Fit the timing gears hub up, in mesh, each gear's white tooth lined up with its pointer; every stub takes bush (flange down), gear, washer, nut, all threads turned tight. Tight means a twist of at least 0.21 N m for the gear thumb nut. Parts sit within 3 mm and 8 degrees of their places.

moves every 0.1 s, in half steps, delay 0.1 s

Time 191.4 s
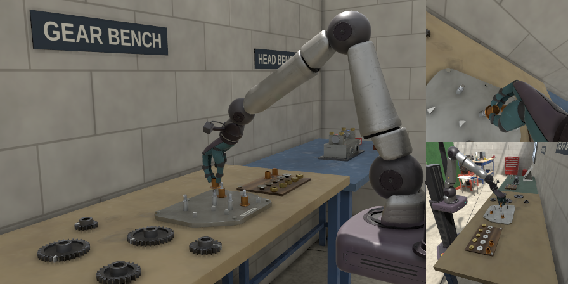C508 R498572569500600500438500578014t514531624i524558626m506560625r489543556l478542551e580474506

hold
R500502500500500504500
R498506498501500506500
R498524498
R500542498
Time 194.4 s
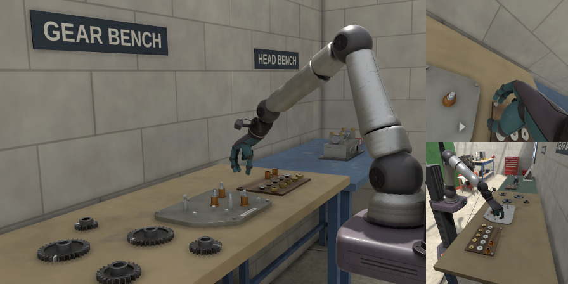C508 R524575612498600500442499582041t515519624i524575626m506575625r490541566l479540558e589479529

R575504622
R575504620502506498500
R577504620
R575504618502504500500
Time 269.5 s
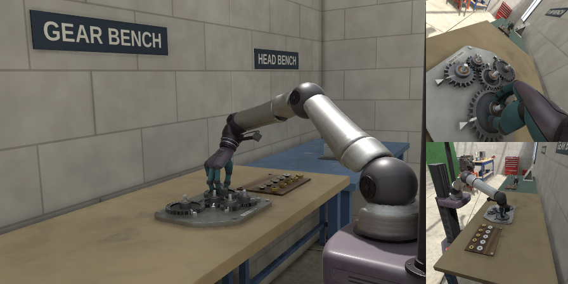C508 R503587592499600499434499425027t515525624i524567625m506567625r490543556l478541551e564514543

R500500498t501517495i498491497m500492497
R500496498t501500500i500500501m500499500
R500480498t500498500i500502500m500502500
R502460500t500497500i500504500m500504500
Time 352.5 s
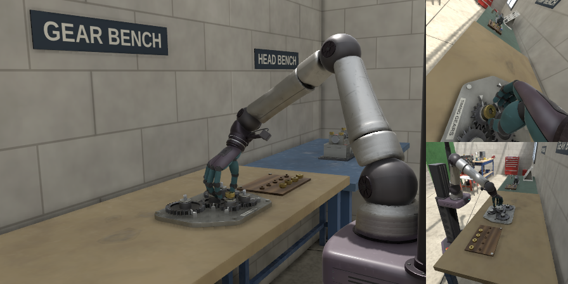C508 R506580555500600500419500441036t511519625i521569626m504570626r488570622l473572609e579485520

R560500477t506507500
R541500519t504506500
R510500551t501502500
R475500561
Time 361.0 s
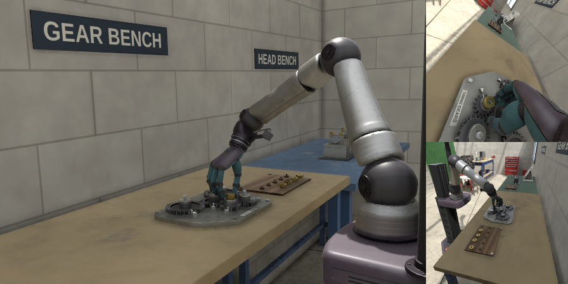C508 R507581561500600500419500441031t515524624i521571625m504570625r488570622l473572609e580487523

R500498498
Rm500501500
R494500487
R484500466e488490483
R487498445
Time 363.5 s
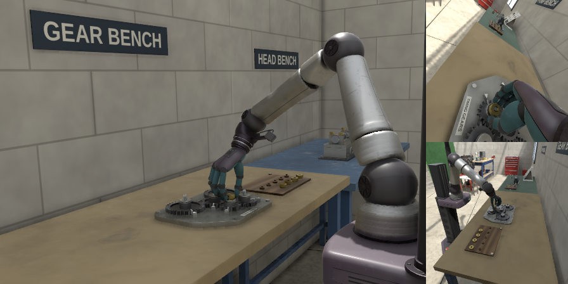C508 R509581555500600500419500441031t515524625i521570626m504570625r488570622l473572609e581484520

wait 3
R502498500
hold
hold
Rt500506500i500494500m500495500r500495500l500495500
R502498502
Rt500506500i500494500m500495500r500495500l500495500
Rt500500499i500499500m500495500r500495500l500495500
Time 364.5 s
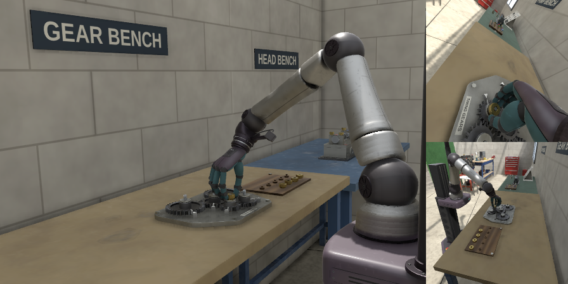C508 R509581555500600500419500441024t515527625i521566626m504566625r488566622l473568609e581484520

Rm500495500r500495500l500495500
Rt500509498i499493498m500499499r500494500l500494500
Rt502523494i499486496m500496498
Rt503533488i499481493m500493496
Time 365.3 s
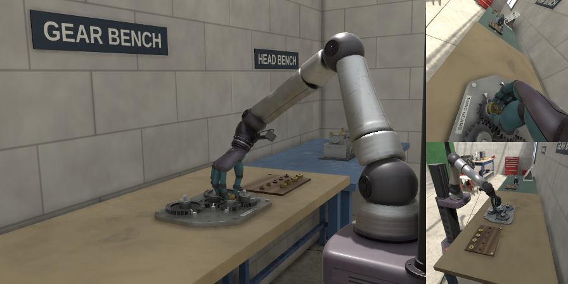C508 R509581556500600500419500441019t515531624i522566626m504563625r488558622l473560609e581484520

R500498498500504500500t504527489i498480493m500493497
R500498498500514500500t504529488i498479493
R500498498500526500500t504530487m500492497
R502498498500538500500t505533486i498477492m501492497
R500498498500544500500
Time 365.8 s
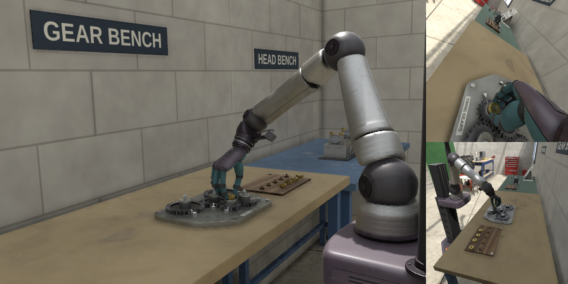C508 R509581556500600500416500447018t514531624i522566626m503563625r488558622l473560609e581484519

R500498498502548500500
R500498500502548500500t508533485
R500498500502550500500
R500498500500542502500
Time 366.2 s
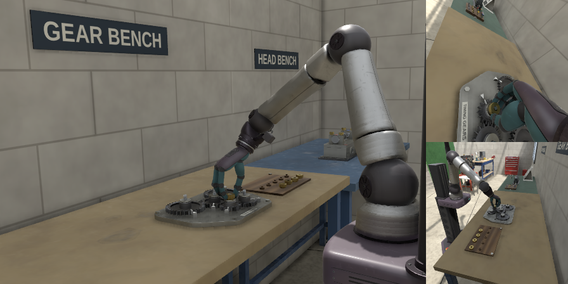C508 R509581555500600500405500470018t511531624i521565626m504563625r488558622l473560609e582480513

Rt511533485
hold
hold
hold
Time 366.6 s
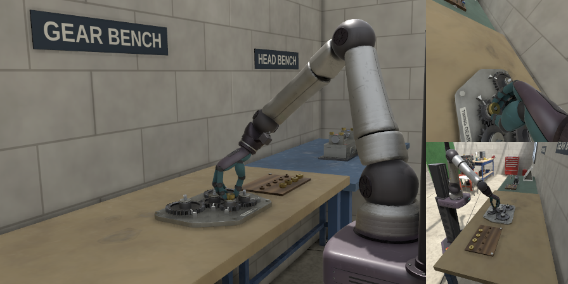C508 R509581555500600500401500487018t510531624i521565626m504563625r488558622l473560609e583478509

R500498500502518500500t513533485m500491496
R500498500502532500500
R500498500500544500500
R500498500500546500500
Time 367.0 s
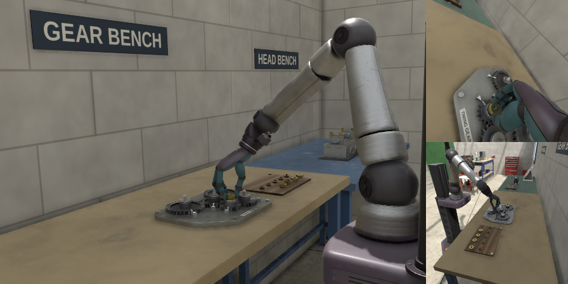C508 R509581555500600500400500494018t511531624i521565626m504563625r488558622l473560609e583477507

R500498500500534500500t514534485
hold
Rt516534485
R500498502
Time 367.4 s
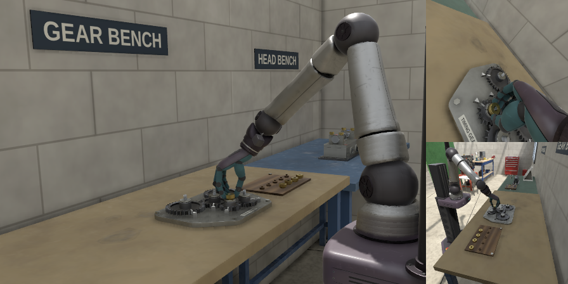C508 R509581555500600500401500514018t510531624i522565626m504563625r488558622l473560609e583475503

R500498504502504500500
hold
hold
hold
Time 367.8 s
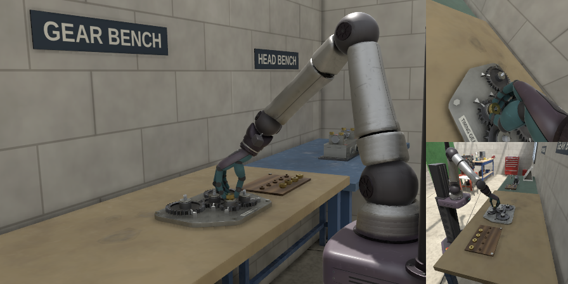C508 R509581555500600500401500515019t515530624i521565626m504564625r488558622l473560609e582475502

R500498504500508500500
R501498506500516500500
R501498506500520500500
R501498506502522500500
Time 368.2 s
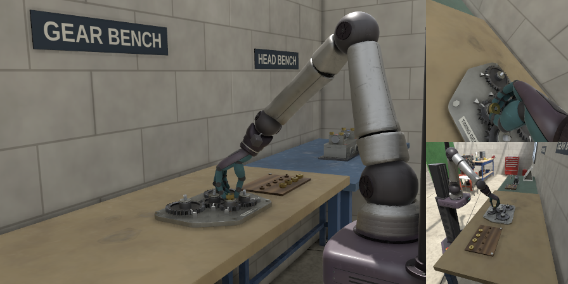C508 R509581555500600500402500519019t515530624i522564626m504564625r488558622l473560609e582475502

hold
R503498506502512502500
hold
hold
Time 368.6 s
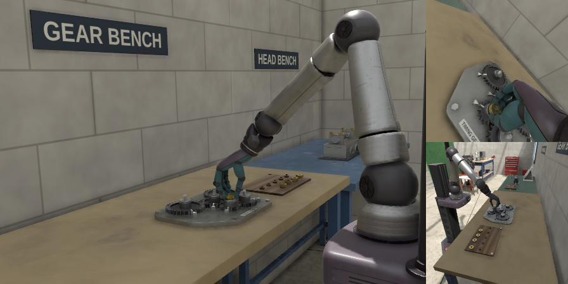C508 R509581555500600500403500526019t514530624i522564626m504564625r488558622l473560609e582474500

hold
R501496506t509527490i499484495m500493498
R501492506500502500500t503509498i499494499m500498500
R501478506t500499500i500501500m500501500r500501500l500501500
R505462507t500497500i499503500m500503500r500504500l500504500
R517454520502504500500t500496499i499505499m500505499r500506500l500506500
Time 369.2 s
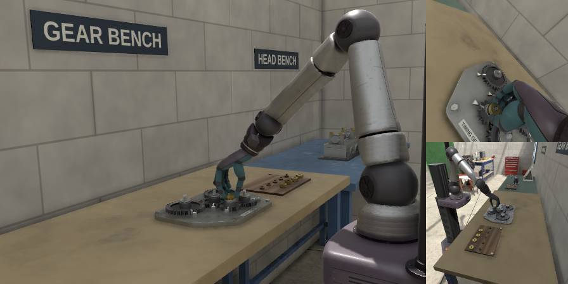C508 R509581555500600500404500527022t514528625i522566626m503564625r488558622l472560609e582474499

R533458536500506500500t500486499i499513499m500514500r500517500l500514501
R552474564500514500500t501488500i500510499m500510500l500513500
R569490588500518500500t501493500i500506500r500511500l500511499
R581506601500522500500l500507499
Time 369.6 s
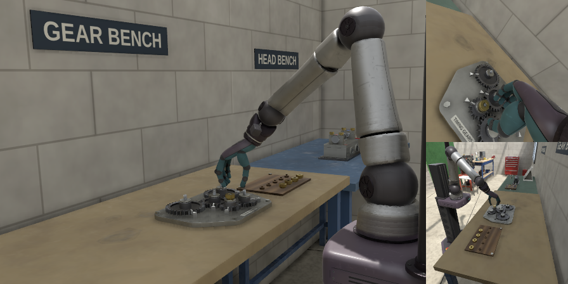C508 R513574561499600500405499530044t514517624i521577625m503576625r488573622l472573610e583473496

R586512609500524500500r500502500
R586514609500524500500m501500500
R586514609500524500500
R586514609500524500500
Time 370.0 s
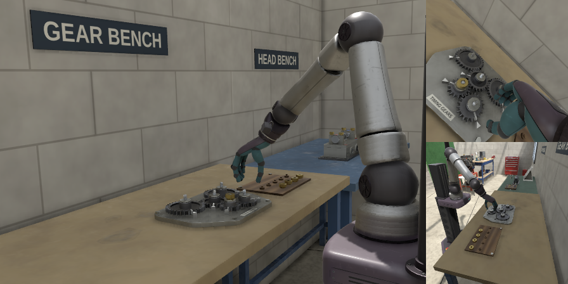C508 R526575578499600500410500543047t515516624i521578626m504577625r488578622l472580609e585475503

R588514608502524500500
R588514608502524500500
R585514607502524500500
R583514605500522500500
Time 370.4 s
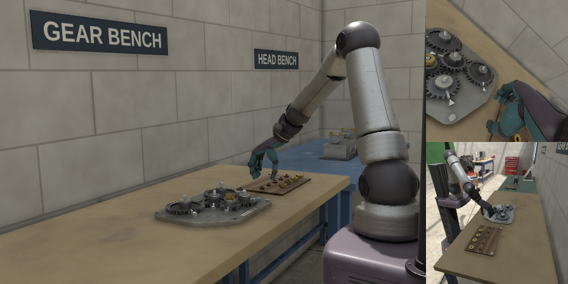C508 R540578597499600500416500555047t515516624i521578626m504577625r488578622l472580609e587480513

R578516599500520500500
R569522586500516500500
R555528568
R535530542
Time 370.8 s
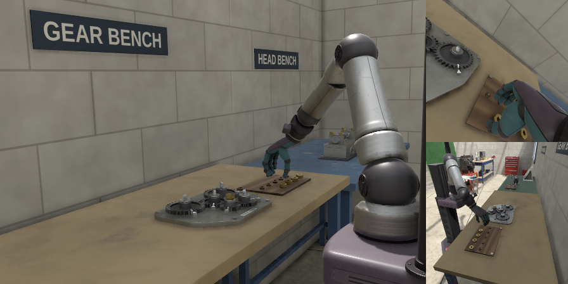C508 R554581614499600500423500564047t515516624i521578626m504577625r488578622l472580609e589486523

R521526522
R507516507
hold
hold
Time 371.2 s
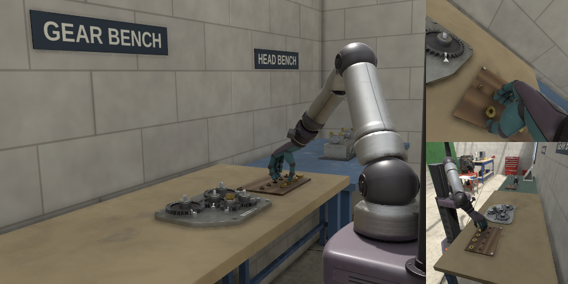C508 R558585620499600500424500566047t515516624i521578626m504577625r488578622l472580609e591490528

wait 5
R500498496
hold
hold
hold
hold
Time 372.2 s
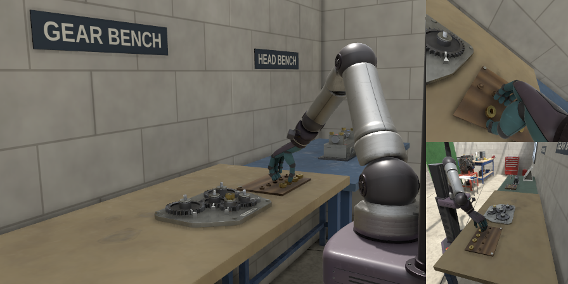C508 R558586620499600500424500566047t515516624i521578626m504577625r488578622l472580609e591490528

R502510498t500505500i500494500m500496500r500495500l500495500
R502522498
R502530498t500505500i500494500m500496500r500495500l500495500e495510511
R502526498t500504500i500494500m500496500r500495500l500495500e495508511
R500516498t500503500i500494500m500496500r500495500l500495500e495506507
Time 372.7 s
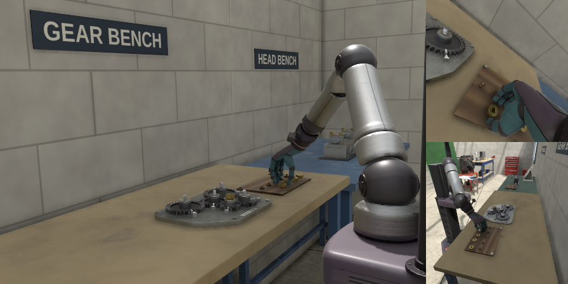C508 R558589620499600500425500566037t515520624i521572626m504573625r488573622l472575609e591491529

Rt500503500i500494499m500496500r500495500l500495500e498502502
Rt500504500i500494500m500496500r500495500l500495500
Ri500495500m500496500r500495500l500495500
Rt500504500i500495500m500496500r500495500l500495500
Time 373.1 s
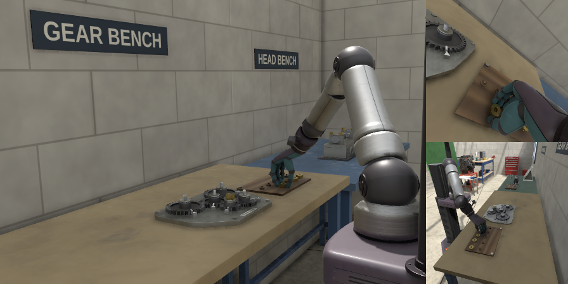C508 R558591620499600500425500566027t515524624i521564625m504568625r488566622l472569609e591492530

Rt500499500i499500500m500496500r500495500l500495500
Rm500496500r500495500l501495500
Rm500495500r500495500l501495500
Rt500505499i500496499m499500500r500497500l500497500
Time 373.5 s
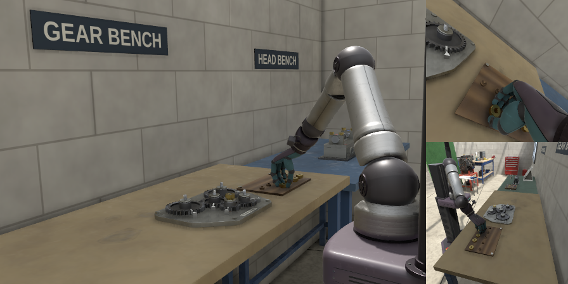C508 R558591620499600500425500566024t515524624i521563626m504563625r488560622l472562609e591492530

R502496496t500512498i500494498m500500499
R499482494t500510498i500495499m500501499
R495464489t501510498i500494499m500498499
R476450465500502500500t501510498i500493498m500497499
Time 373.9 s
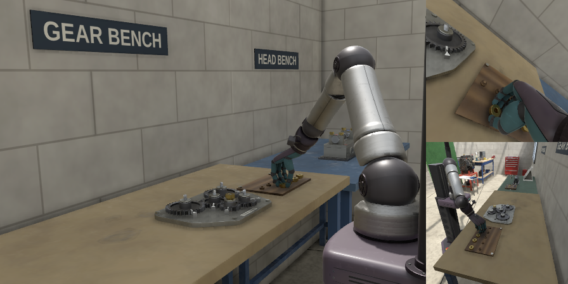C508 R558590619499600500424500566022t515526624i521562625m504564625r488557622l472559609e591492530

R456446435500504500500t501511498i500492498m500496499
R436454407t502512497i499491497m500495498r500499500l500499500
R427462392500506498500
R420468385500506500500t502514497i499490497
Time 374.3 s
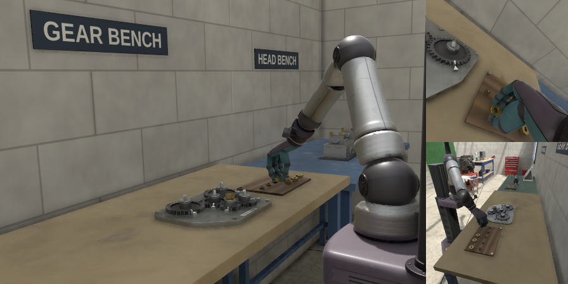C508 R552582611500600500425500567021t515527624i521562626m504563625r488557622l472559609e588485521

R417472381500508500500t501516496i500489497m501495499
R419472381500508500500t502518495
R419474381i499488496
R422474385500506500500t502517495m500494498
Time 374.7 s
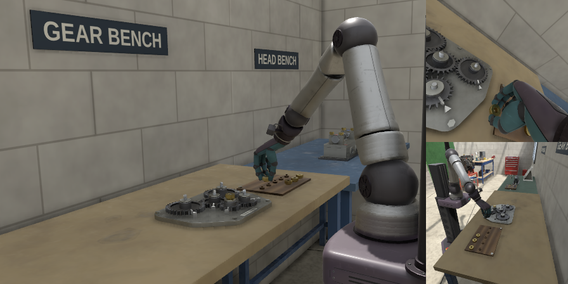C508 R538578592500600500428500570020t515527624i522562626m504563625r488556622l472558609e583476506

R424476388500506500500
R432482401
R444490416
R461502442498502500500
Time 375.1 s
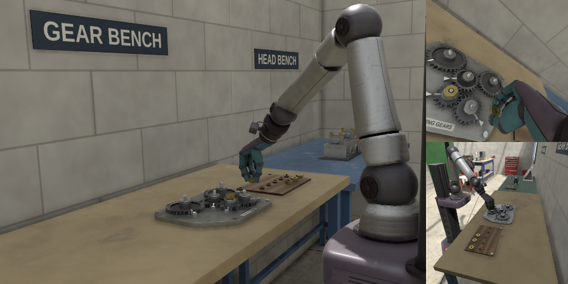C508 R525574574500600501431500572020t515527624i521562626m504563625r488556622l472558609e580472491

R476510465t501514497i500489497m501495498
R490510483t501511497i500491497m501496498
R497506492
Rt501512497
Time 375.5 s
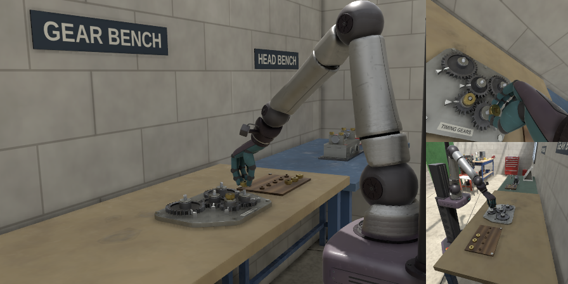C508 R520575566500600500431500573020t515527624i522561626m504563625r488556622l472558609e579471488

Rt502513497
hold
hold
hold
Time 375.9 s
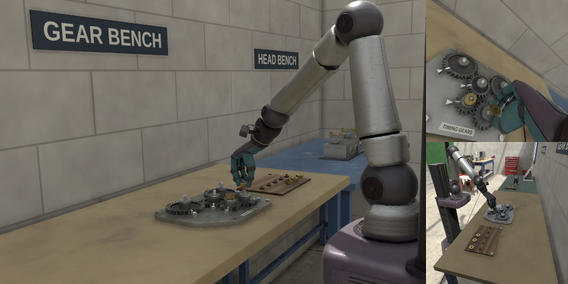C508 R520575566500600500431500573020t515526624i522561626m505563625r488556622l472558609e579471488

hold
R502500502
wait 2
R502498500
hold
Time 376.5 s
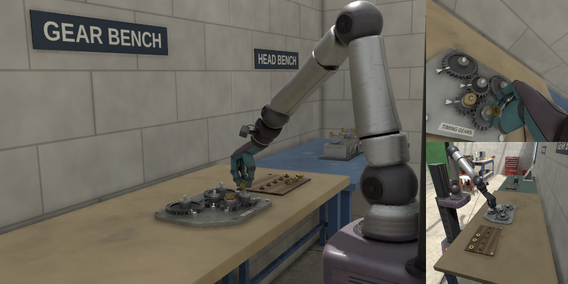C508 R520575566500600500431500573020t515526624i522561626m505562625r488556622l472558609e579471488

hold
R502502500500500502500
R502506500498500504500
R502514500
R502520500
R502522500500500502500
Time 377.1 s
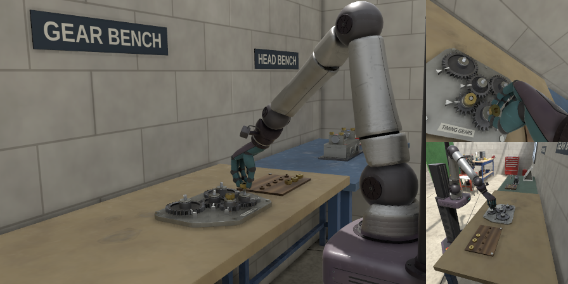C508 R520576566499600499431500573020t515526624i522561626m505562625r488556622l472558609e579472489

R502520500500502502500
R502512500500516500500
R502506500500532500500
R502500500500546500500t502514497i499491497
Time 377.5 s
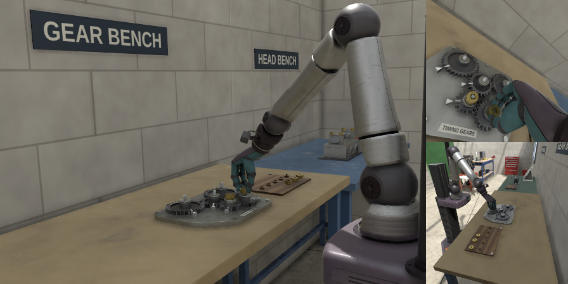C508 R520580566498600499433499574020t515527624i522561626m505563625r488556622l472558609e578472491

R502500500498554500500t502516496i498490497e438504451
R502500500498556500500t503518495i498489496m500495498
R502500502500556498500e429512448
R502500502500548498500
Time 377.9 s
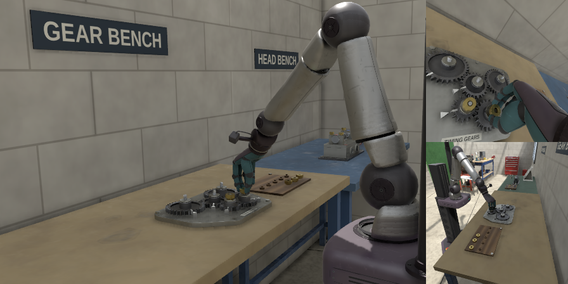C508 R519580566497600498456500590020t515527624i521562626m505563625r488556622l472558609e569472484

R502500502500532498500
R502500502500516500500
hold
hold
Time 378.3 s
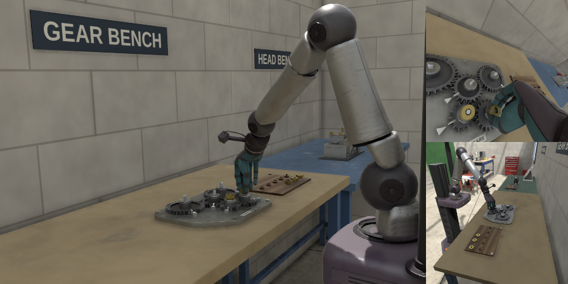C508 R519580566498600499476501597020t516527624i520562625m504563625r488556622l472558609e561474478

hold
R504500498502500498500t501512497i500492498m500497499
R504500498503500496500t500503500i500498500m500499500
R503500496t500498500i500501500m500502500r500502500l500502500
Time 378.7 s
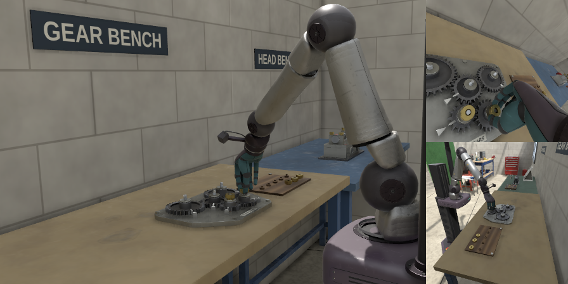C508 R519580566498600499477500597020t516527624i520562626m504562625r488556622l472558609e561474478

R503500496t500496500i499503500m500503500r500504500l500504500
R507502487t500495500i499507500m500506500r500508500l500508500
R512500480t500498500i500507499m500506500r500513500l499512500
R527500489i501505499m500504500r500510500l500510500
